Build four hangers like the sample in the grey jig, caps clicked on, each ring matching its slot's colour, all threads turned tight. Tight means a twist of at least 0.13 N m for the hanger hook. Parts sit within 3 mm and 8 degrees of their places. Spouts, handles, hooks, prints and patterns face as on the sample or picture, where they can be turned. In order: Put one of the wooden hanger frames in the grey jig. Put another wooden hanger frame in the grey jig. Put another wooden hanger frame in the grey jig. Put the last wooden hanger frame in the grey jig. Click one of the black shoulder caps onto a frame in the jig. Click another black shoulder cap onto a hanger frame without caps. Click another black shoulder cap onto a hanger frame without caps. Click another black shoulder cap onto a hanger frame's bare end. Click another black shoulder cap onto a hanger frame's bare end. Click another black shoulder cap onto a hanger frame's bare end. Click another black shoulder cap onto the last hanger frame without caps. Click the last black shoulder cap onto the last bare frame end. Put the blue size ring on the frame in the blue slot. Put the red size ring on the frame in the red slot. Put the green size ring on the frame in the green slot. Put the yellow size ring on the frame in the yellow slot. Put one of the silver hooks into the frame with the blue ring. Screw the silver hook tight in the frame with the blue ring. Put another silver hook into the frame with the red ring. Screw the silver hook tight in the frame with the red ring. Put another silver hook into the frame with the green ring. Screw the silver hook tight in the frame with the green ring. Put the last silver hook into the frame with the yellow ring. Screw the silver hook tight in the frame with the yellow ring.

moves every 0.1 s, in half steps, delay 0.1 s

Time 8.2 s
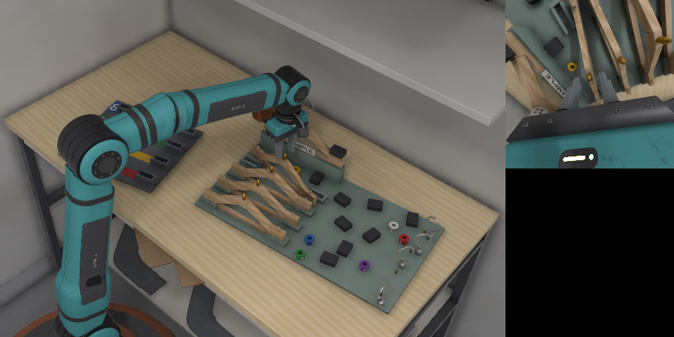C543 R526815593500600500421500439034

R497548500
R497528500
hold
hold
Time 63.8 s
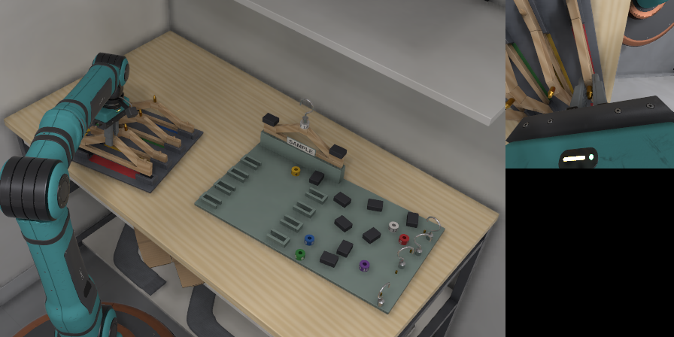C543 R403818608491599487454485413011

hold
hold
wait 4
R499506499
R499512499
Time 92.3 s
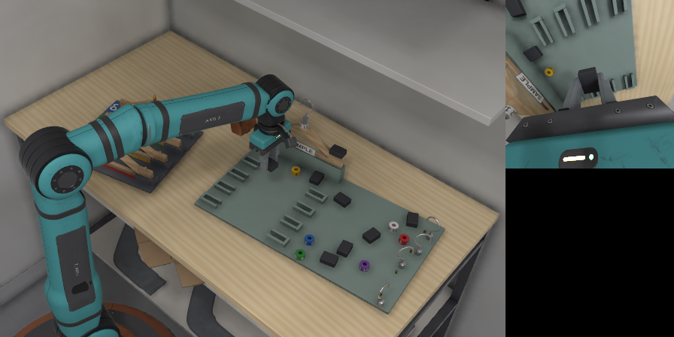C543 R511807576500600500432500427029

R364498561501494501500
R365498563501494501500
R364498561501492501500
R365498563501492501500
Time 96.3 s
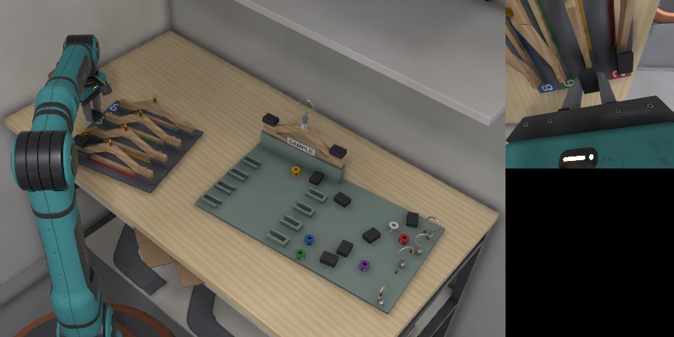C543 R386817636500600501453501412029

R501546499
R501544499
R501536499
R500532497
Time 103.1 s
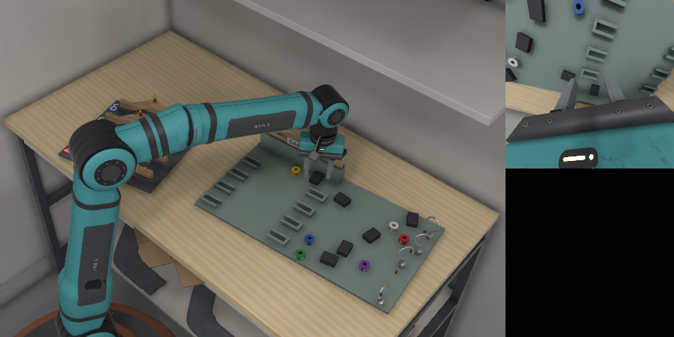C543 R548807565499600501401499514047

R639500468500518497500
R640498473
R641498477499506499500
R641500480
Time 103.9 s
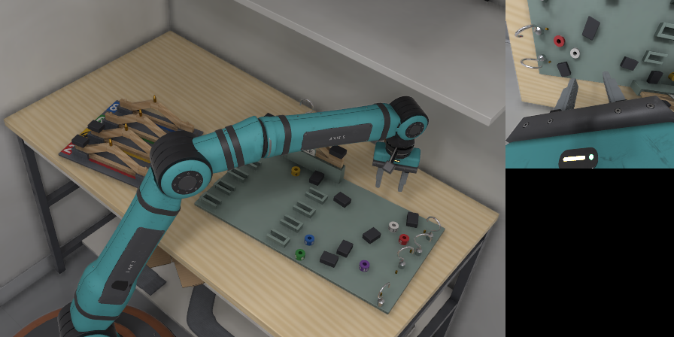C543 R595809557500600500403499524047

R601576486
R575590491
R546582494
R523562495
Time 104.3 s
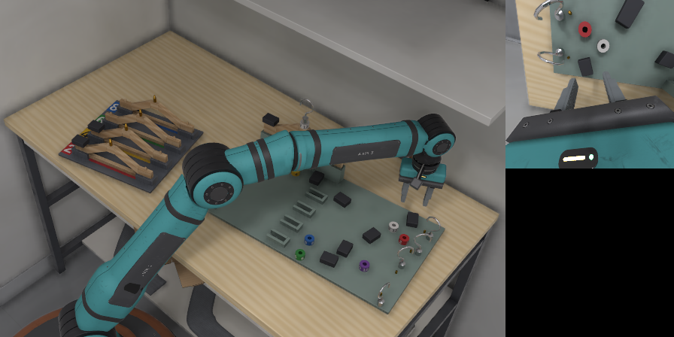C543 R611822555499600500403499524047

R506534497
hold
hold
hold
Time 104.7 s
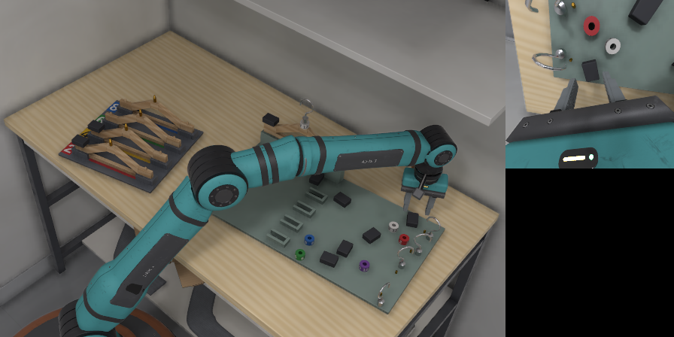C543 R613828554500600500403500524047

hold
hold
hold
R494496500
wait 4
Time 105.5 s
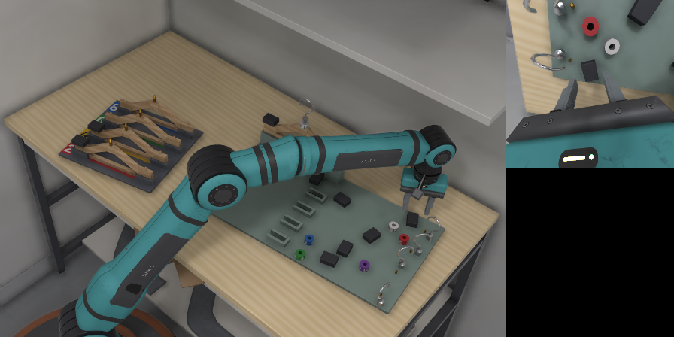C543 R613828554500600500403500524047

R497506500
R496516498
R496536498
R496548498
R494548500
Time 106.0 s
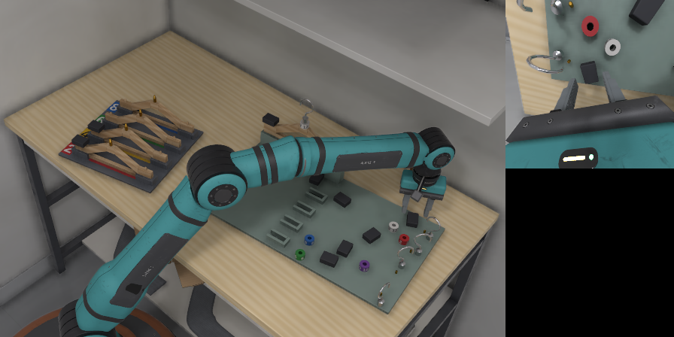C543 R613831554500600500403500524047

R494538500
hold
hold
R499500499
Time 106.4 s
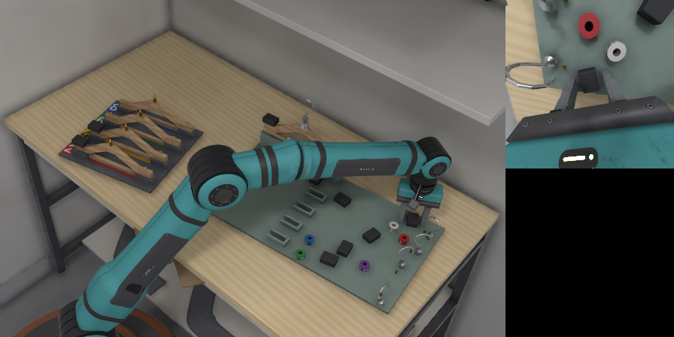C543 R612839554500600500403500524047

hold
R499498499500502500460
R497496500500502500460
R497496500500500500461
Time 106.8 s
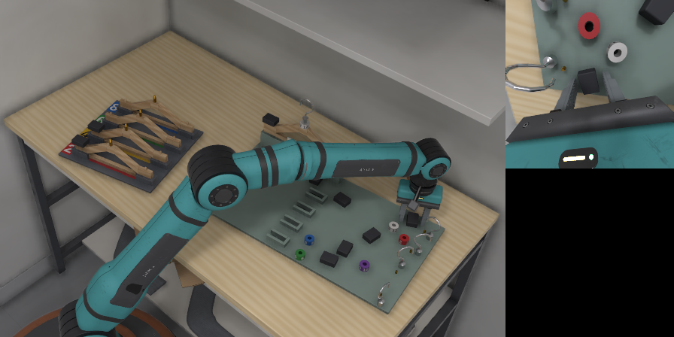C543 R612839554500600500403500524039

hold
hold
hold
R499480499
R497460500
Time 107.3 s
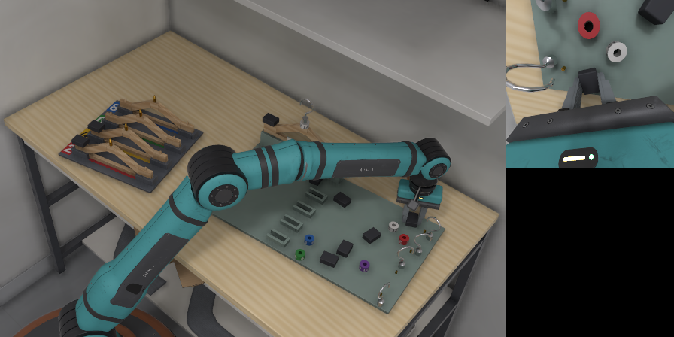C543 R612839554500600500403500524029

R497424500500496500500
R493394501500490500500
R486370505500484500500
R477358507500480500500
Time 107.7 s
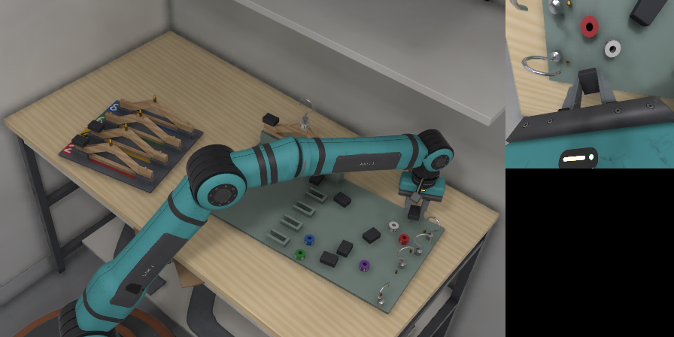C543 R612829554500600500402500522029

R461356514500478500500
R448360520500478500500
R426372529500476500500
R410388538500476500500
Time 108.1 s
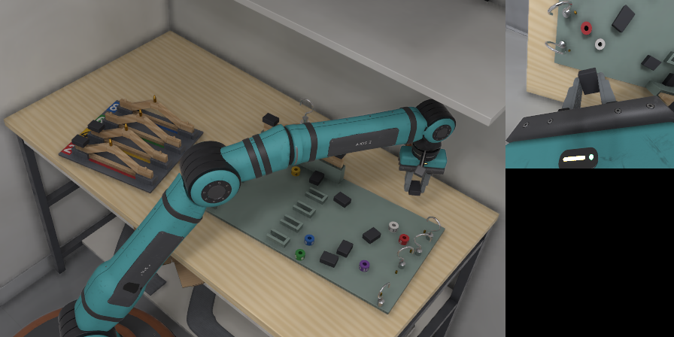C543 R607807556500600500401500510029

R390414546500476500500
R377438552500476500500
R367464556500478500500
R363482557500480500500
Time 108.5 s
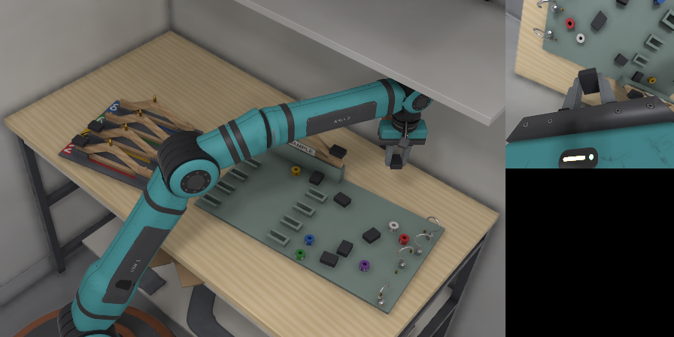C543 R591792564500600500400500496029

R361492559501482501500
R360494560501482501500
R360496560501482501500
R360496560500482500500
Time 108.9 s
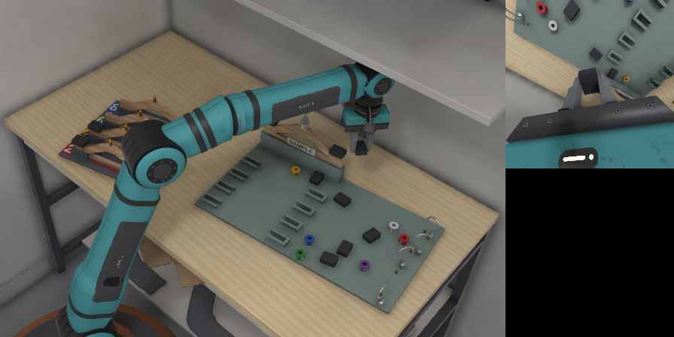C543 R569790574500600500401500485029

R360496560500482500500
R360496560501482501500
R361496559501482501500
R361496559501482501500
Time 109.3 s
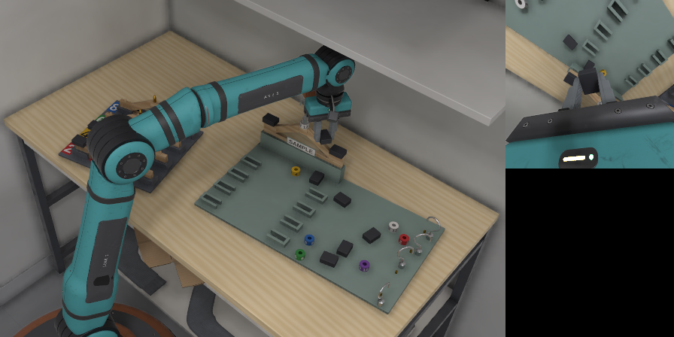C543 R547790584500600499403500475029

R361496559501482501500
R360496560501482501500
R360496560500482500500
R360498560500482500500
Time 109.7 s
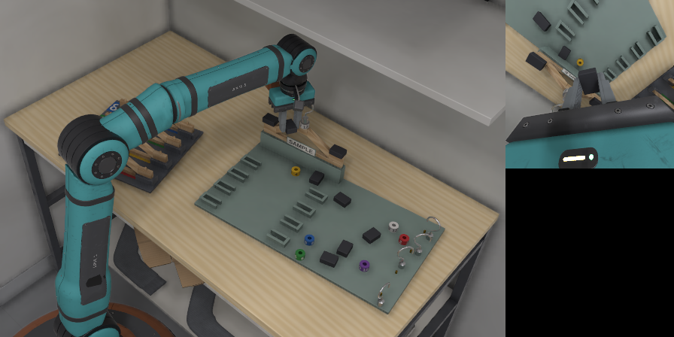C543 R524790594500600500406500465029

R360498560503482500500
R361496559503482500500
R361496559501482501500
R361496559501482501500
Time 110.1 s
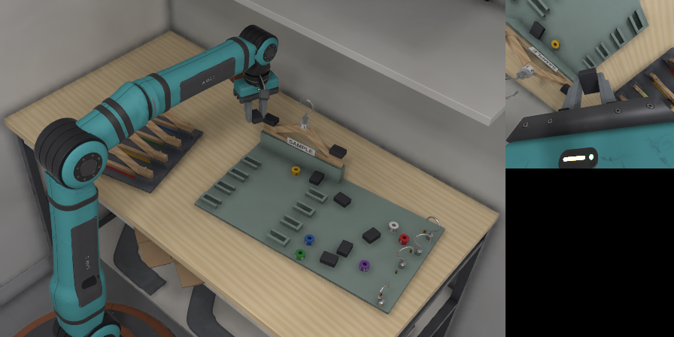C543 R502790604501600500410501455029

R361498561501480501500
R361498561501480501500
R360498560501482501500
R361496561501482501500
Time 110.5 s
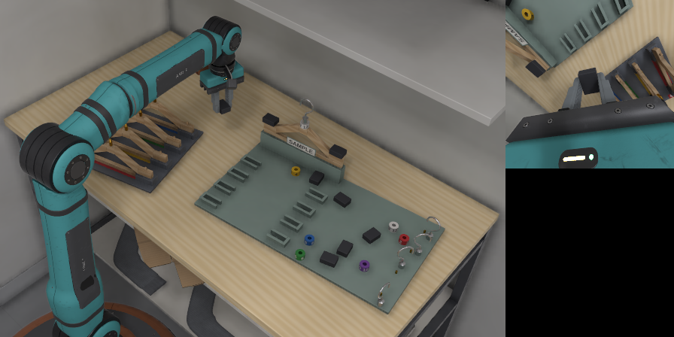C543 R479790614501600500416501446029

R361496559500482500500
R361496559500482500500
R361498559500482503500
R363498560500482503500
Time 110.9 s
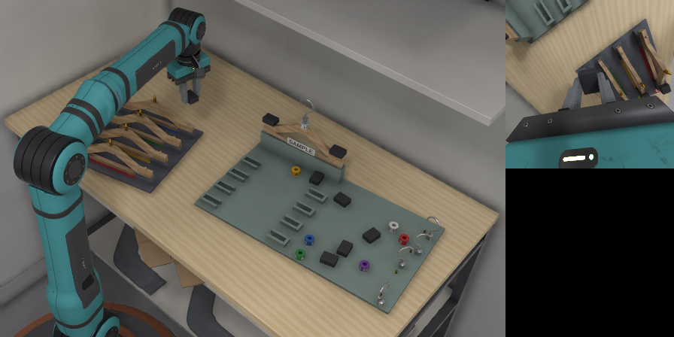C543 R457789624501600500422501438029

R363498560500482503500
R361498561501482501500
R361500561501482501500
R363504560501480501500
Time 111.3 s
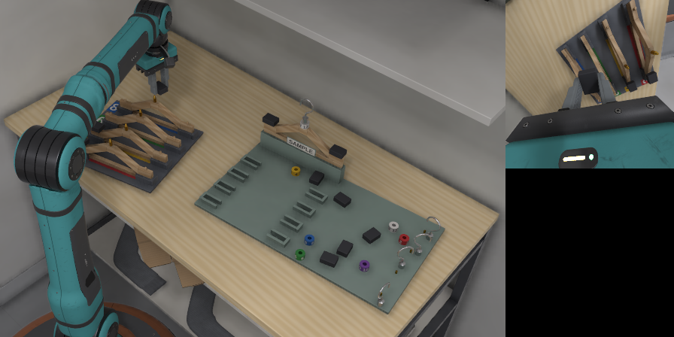C543 R434790635501600500429500430029

R364514559501480501500
R368530557501478501500
R379556554501476501500
R394580547501476501500
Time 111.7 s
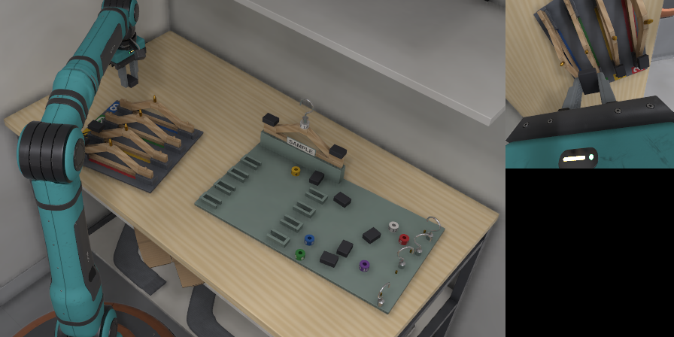C543 R412792645501600500437501422029

R419602536499476501500
R444612524500478500500
R467598514501484501500
R484574506501490501500
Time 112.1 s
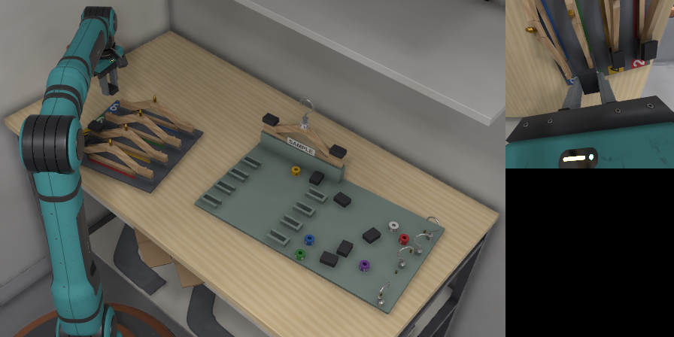C543 R397807651501600500449500414029

R496540501501494501500
hold
hold
hold
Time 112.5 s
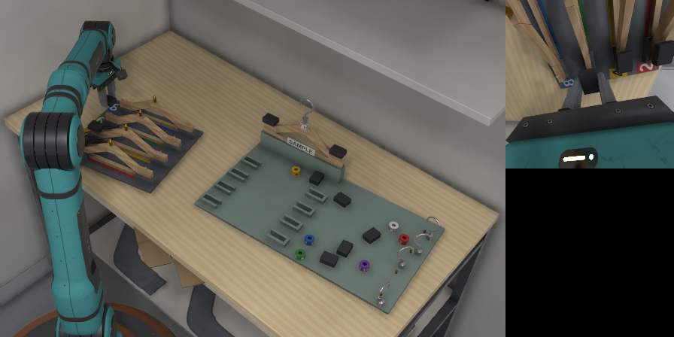C543 R395817653500600500453500412029

hold
hold
hold
R503498497
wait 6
R503508497
R503520497
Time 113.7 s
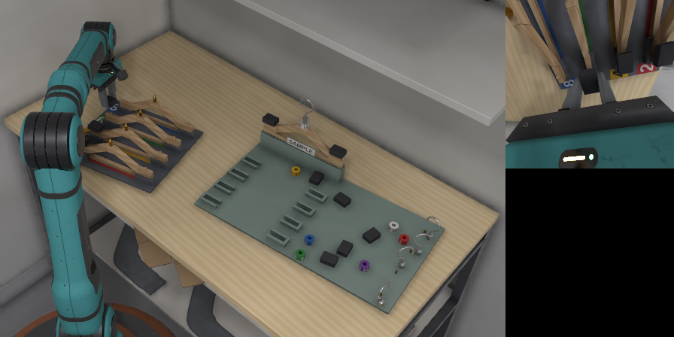C543 R395817653500600500453500412029

R503536497
R502546496
R502544496
R500536497
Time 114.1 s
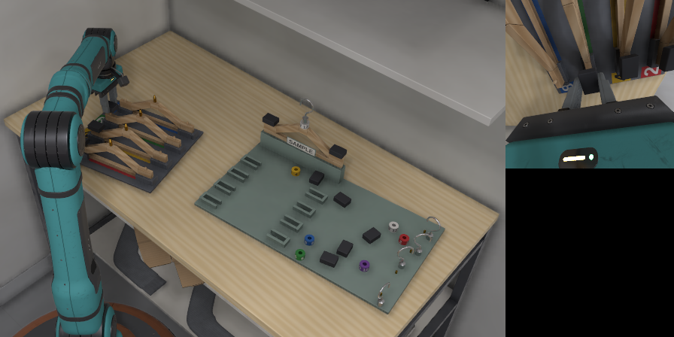C543 R396823652500600500453500412029

R501534499
R501534499
R501534499
R501534499
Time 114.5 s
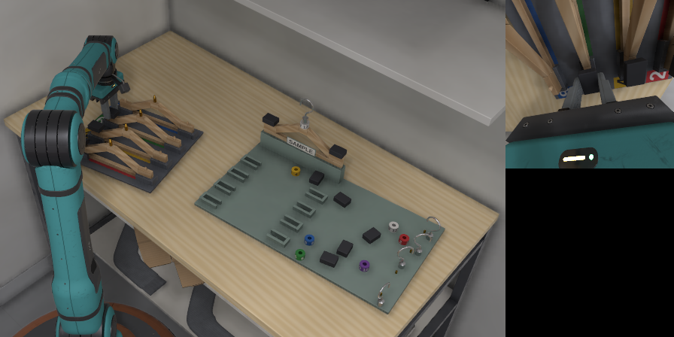C543 R396828652500600500453500412029

R501534499
hold
hold
hold
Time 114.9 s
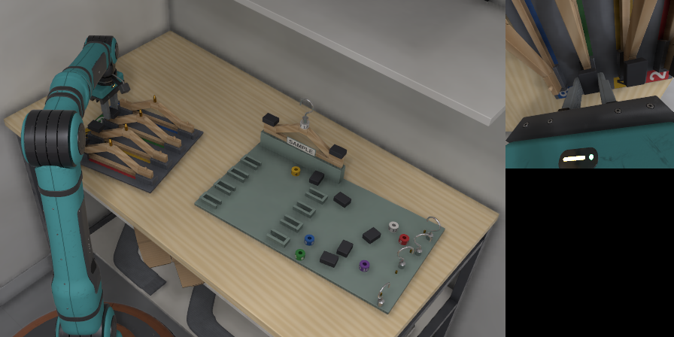C543 R396828652500600500453500412029

hold
R500522497
R500510497
R500498497
R500488497
R500486497
hold
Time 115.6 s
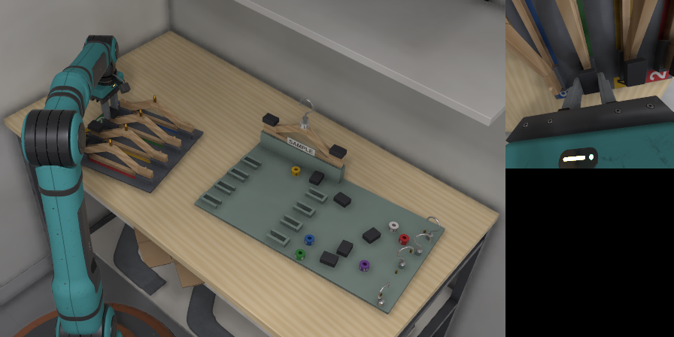C543 R396828653500600500453500412029

hold
hold
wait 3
R501502499
R501506499
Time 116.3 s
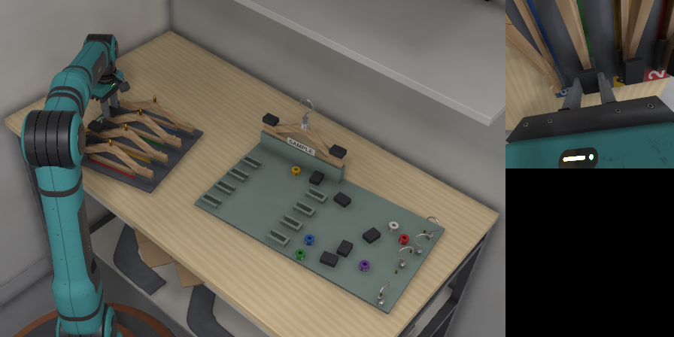C543 R396827652500600500453500412029

R501506499
R500502497500500500518
hold
R502498496
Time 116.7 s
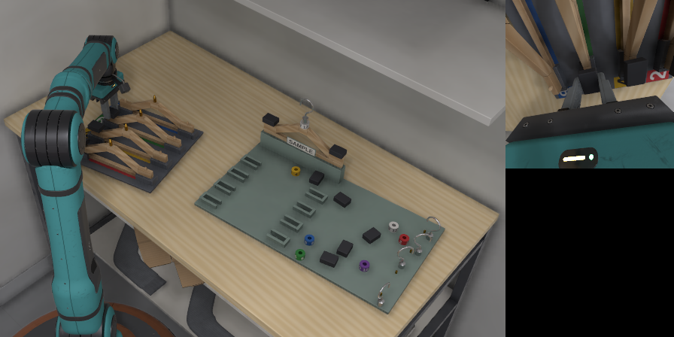C543 R396828653500600500453500412039

hold
hold
hold
R500484497
R503466497500502500500
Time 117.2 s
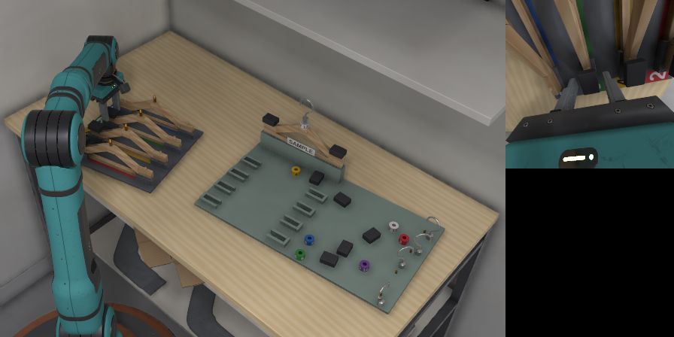C543 R396828652500600500453500412047

R509436492500514500500
R522414485500526500500
R545410470500538500500
R569420457500546500500
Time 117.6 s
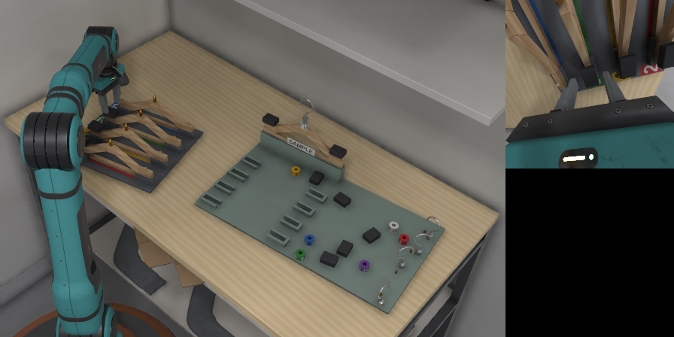C543 R398819651500600500445500416047

R592438443500548500500
R606456436500550500500
R618472428500548500500
R621484425500546500500
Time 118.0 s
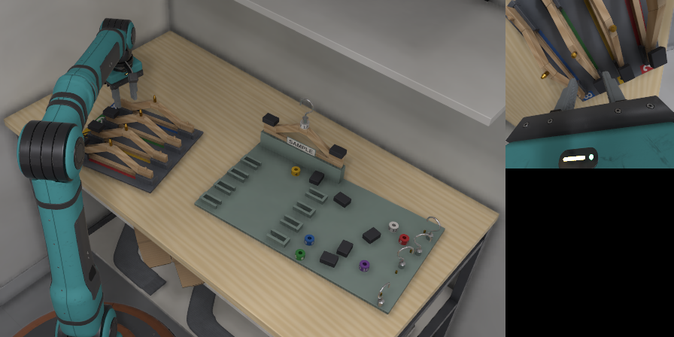C543 R412809642499600500425500434047

R625492424499546499500
R627496423499544499500
R627498423500544497500
R627498423500544497500
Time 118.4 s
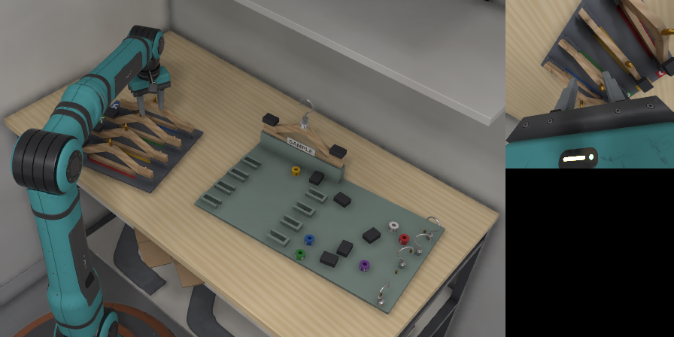C543 R433808630499600500410499456047

R626498421500544497500
R627498423499544499500
R625498424499542499500
R625500424499542499500
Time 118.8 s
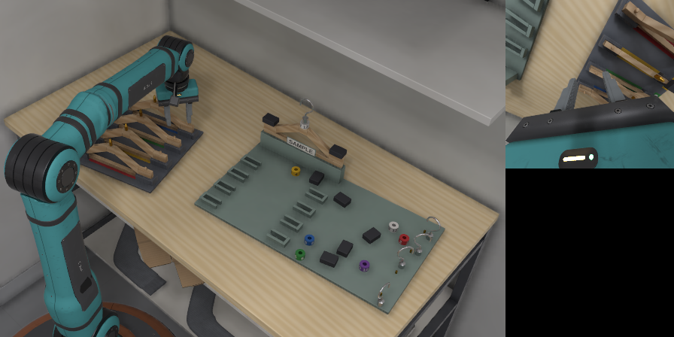C543 R453807618499600500402499480047

R625500424499542499500
R625500424499544499500
R627500423499544499500
R627500423499544499500
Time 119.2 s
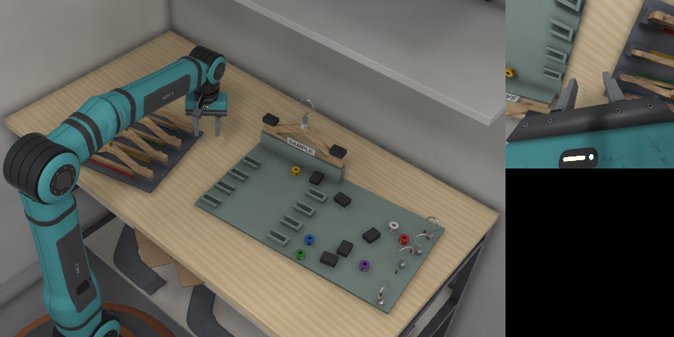C543 R474808605499600500400499505047

R627498423500544497500
R625498424500544497500
R625498424499542499500
R625500424499542499500
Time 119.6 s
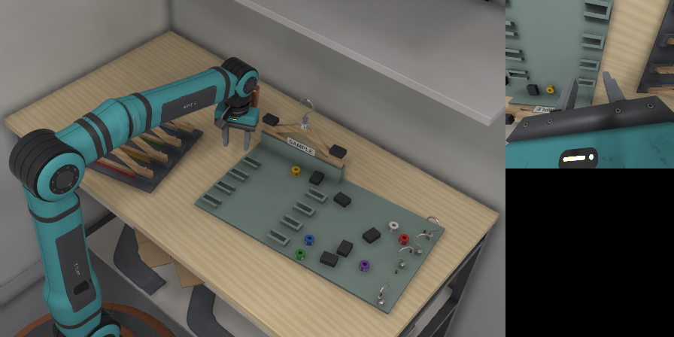C543 R494808593499600501404499529047

R625500424499542499500
R625500424499544499500
R625498424499544499500
R628500424499544499500
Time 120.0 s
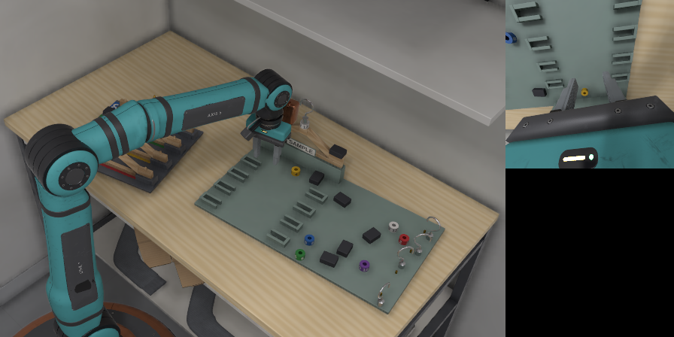C543 R515808580499600501415499552047

R625500424499544499500
R625500424499542499500
R625498424499536499500
R625498424499530499500
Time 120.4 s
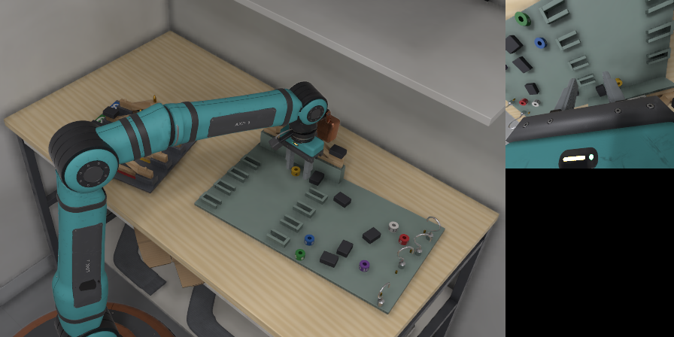C543 R535808568499600501430499571047

R627500425499520499500
R627502425499512499500
R624508425
R622516427
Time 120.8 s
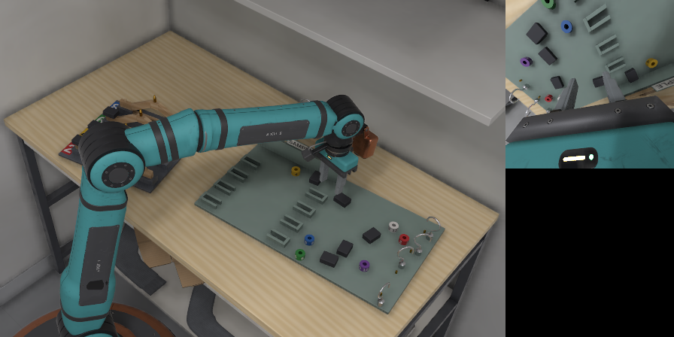C543 R556808556499600501439499579047

R618532428
R609550433
R589574443
R567590458
